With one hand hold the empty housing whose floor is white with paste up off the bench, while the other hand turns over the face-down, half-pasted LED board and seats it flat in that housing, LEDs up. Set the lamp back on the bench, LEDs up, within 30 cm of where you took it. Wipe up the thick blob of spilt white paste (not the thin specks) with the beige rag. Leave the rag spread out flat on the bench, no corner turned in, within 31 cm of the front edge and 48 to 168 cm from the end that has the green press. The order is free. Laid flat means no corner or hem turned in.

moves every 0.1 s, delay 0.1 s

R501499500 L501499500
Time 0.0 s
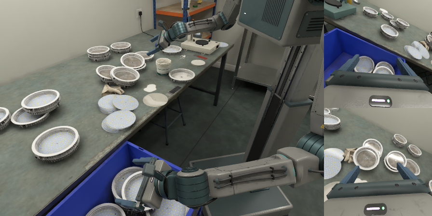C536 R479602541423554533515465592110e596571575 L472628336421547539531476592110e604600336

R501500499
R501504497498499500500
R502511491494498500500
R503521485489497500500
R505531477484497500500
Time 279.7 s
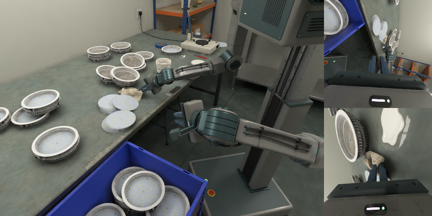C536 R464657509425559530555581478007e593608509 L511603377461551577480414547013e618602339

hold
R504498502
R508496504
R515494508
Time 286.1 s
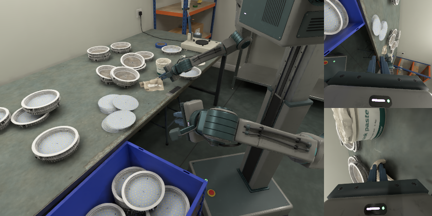C536 R494656548429559539553581474007e615591547 L511603378461551577480414547013e618602339

hold
hold
hold
hold
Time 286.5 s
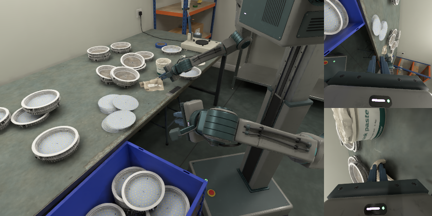C536 R494656548429559539553581474007e615591547 L511603378461551577480414547013e618602339

hold
hold
hold
hold
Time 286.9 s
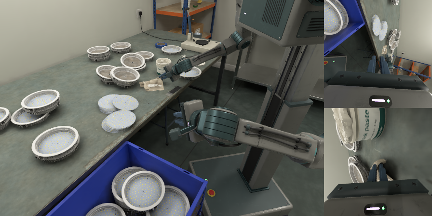C536 R494656548429559539553581474007e615591547 L511603378461551577480414547013e618602339

hold
hold
hold
hold
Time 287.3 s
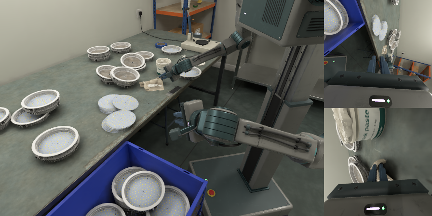C536 R494656548429559539553581474007e615591547 L511603378461551577480414547013e618602339

hold
hold
hold
hold
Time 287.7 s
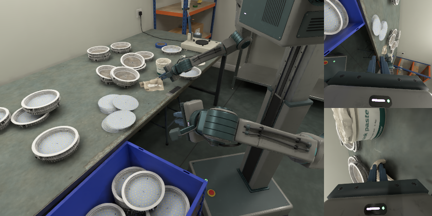C536 R494656548429559539553581474007e615591547 L511603378461551577480414547013e618602339

hold
hold
hold
hold
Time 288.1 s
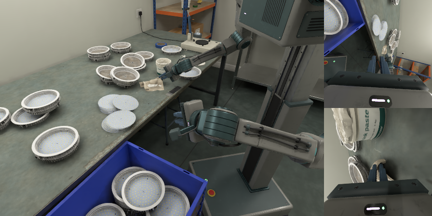C536 R494656548429559539553581474007e615591547 L511603378461551577480414547013e618602339

hold
hold
hold
hold
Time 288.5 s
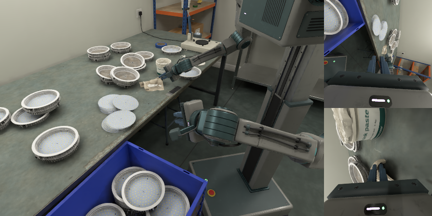C536 R494656548429559539553581474007e615591547 L511603378461551577480414547013e618602339

hold
hold
hold
hold
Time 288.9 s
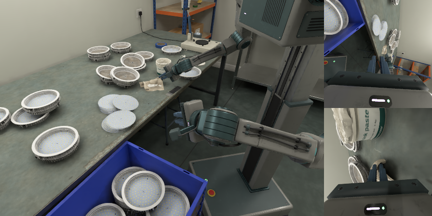C536 R494656548429559539553581474007e615591547 L511603378461551577480414547013e618602339

hold
hold
hold
hold
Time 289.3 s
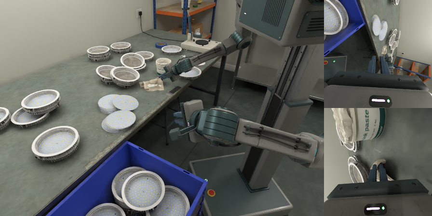C536 R494656548429559539553581474007e615591547 L511603378461551577480414547013e618602339

hold
hold
hold
hold
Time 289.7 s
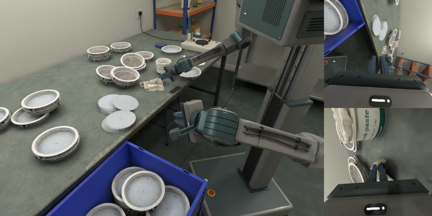C536 R494656548429559539553581474007e615591547 L511603378461551577480414547013e618602339

hold
hold
hold
hold
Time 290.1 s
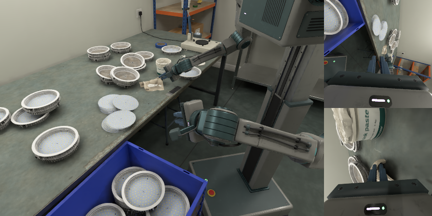C536 R494656548429559539553581474007e615591547 L511603378461551577480414547013e618602339

hold
hold
hold
hold
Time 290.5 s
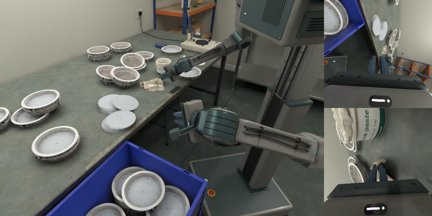C536 R494656548429559539553581474007e615591547 L511603378461551577480414547013e618602339

hold
R503499500
R506499500501499500500
R511500500502499499500
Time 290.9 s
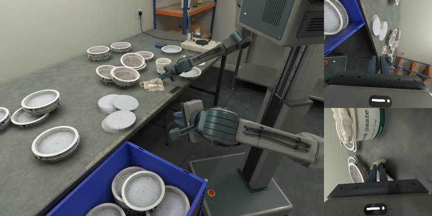C536 R494656548429559539553581474007e615591547 L511603378461551577480414547013e618602339

R516501501503499499500
R519502501503499498500
R521503501503499498500
R521503500503499498500
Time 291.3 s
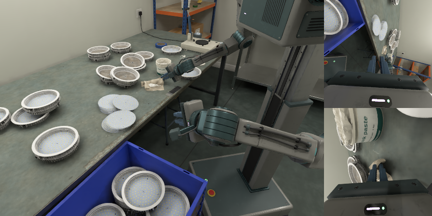C536 R498656549430559540554581477007e618590547 L511603378461551577480414547013e618602339

R522504500504498498500
R522503499505497497500
R522502498506496496500
R519502496506496496500
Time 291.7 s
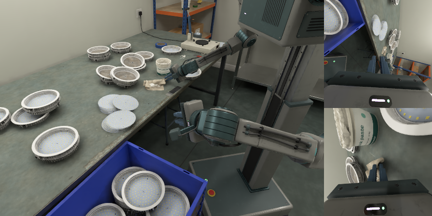C536 R504658549430559541557580481007e623588547 L511603377461551577480414547013e618602339

R515503494505496497500
R510505492
R505506492
R502506493500500500500
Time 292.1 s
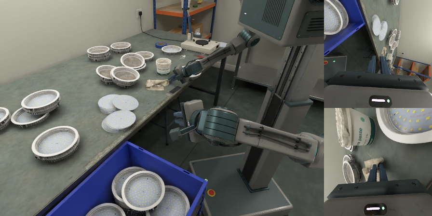C536 R510659547431559541560579488007e627588545 L511603378461551577480414547013e618602339

R500505495
hold
hold
hold
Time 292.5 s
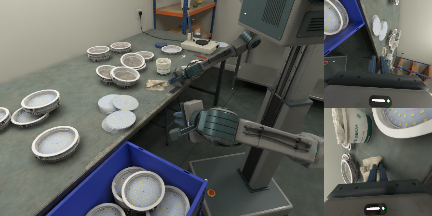C536 R510661545431559542561579488007e627589542 L511603377461551577480414547013e618602339

hold
hold
hold
hold
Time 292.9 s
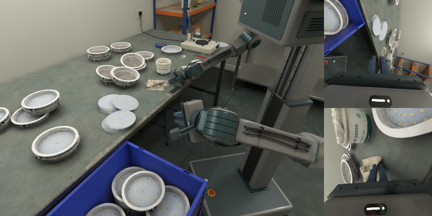C536 R510661545431559542560579488007e627589542 L511603378461551577480414547013e618602339

hold
hold
hold
hold
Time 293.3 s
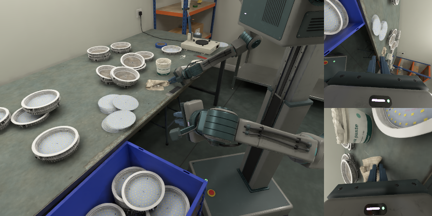C536 R510661545431559542560579488007e627589542 L511603377461551577480414547013e618602339

hold
hold
hold
hold
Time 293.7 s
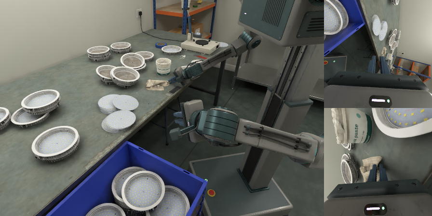C536 R510661545431559542560579488007e627589542 L511603377461551577480414547013e618602339

hold
hold
hold
hold
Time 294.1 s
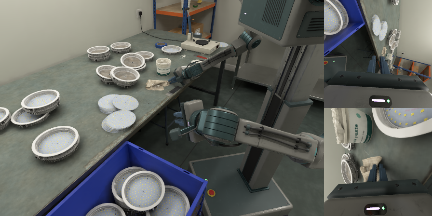C536 R510661545431559541560579488007e627589542 L511603377461551577480414547013e618602339

hold
hold
hold
hold
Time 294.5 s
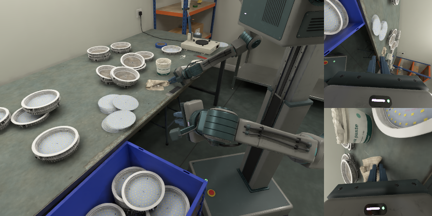C536 R510661545431559541560579488007e627589542 L511603377461551577480414547013e618602339

hold
hold
hold
hold
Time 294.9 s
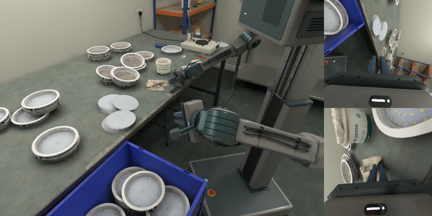C536 R510661545431559541560579488007e627589542 L511603377461551577480414547013e618602339

hold
hold
hold
hold
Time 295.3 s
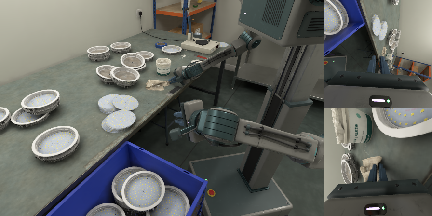C536 R510661545431559541560579488007e627589542 L511603377461551577480414547013e618602339

hold
hold
hold
hold
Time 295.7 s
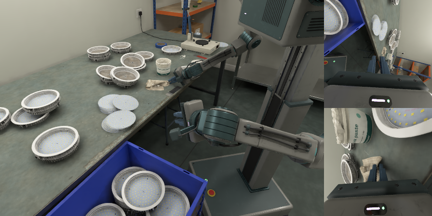C536 R510661545431559541560579488007e627589542 L511603377461551577480414547013e618602339

hold
hold
hold
hold
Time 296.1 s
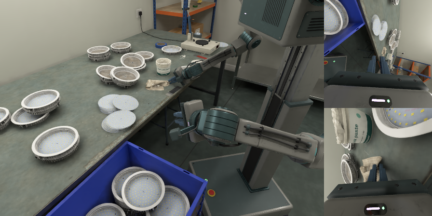C536 R510661545431559541560579488007e627589542 L511603377461551577480414547013e618602339

hold
hold
hold
hold
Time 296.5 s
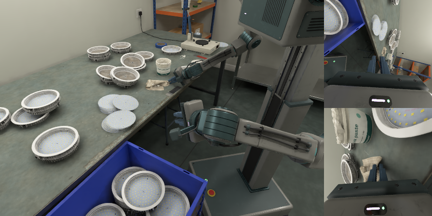C536 R510661545431559541560579488007e627589542 L511603377461551577480414547013e618602339

hold
hold
hold
hold
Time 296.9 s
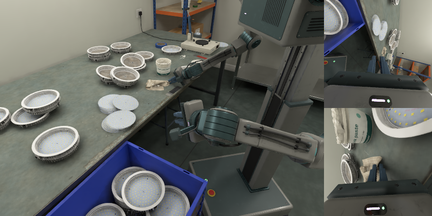C536 R510661545431559541560579488007e627589542 L511603377461551577480414547013e618602339

hold
hold
hold
hold
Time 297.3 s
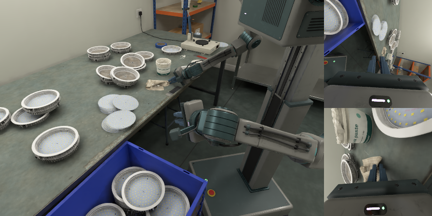C536 R510661545431559541560579488007e627589542 L511603377461551577480414547013e618602339

hold
hold
hold
hold
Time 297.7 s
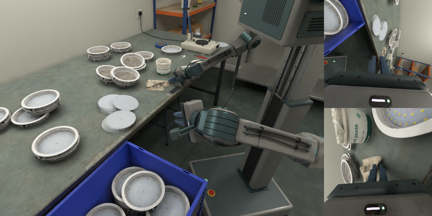C536 R510661545431559541560579488007e627589542 L511603377461551577480414547013e618602339

hold
hold
hold
hold
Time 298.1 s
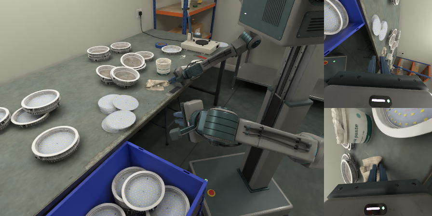C536 R510661545431559541560579488007e627589542 L511603377461551577480414547013e618602339

hold
hold
hold
hold
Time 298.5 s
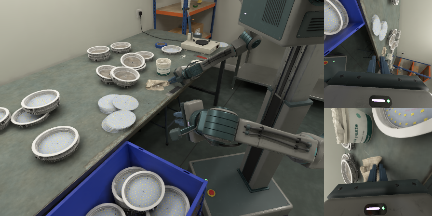C536 R510661545431559541560579488007e627589542 L511603377461551577480414547013e618602339

hold
hold
hold
hold
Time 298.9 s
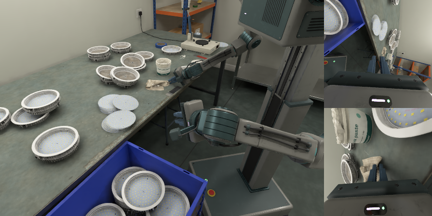C536 R510661545431559541560579488007e627589542 L511603377461551577480414547013e618602339

hold
hold
hold
hold
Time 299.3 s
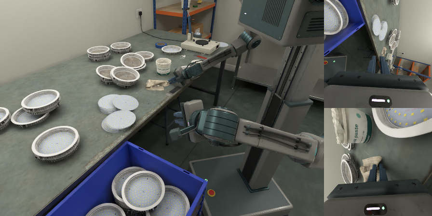C536 R510661545431559541560579488007e627589542 L511603377461551577480414547013e618602339

hold
hold
hold
hold
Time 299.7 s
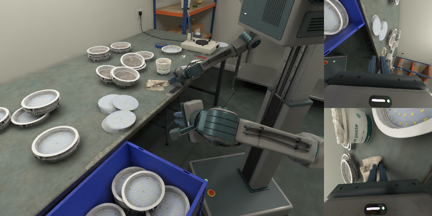C536 R510661545431559541560579488007e627589542 L511603377461551577480414547013e618602339

hold
hold
hold
hold
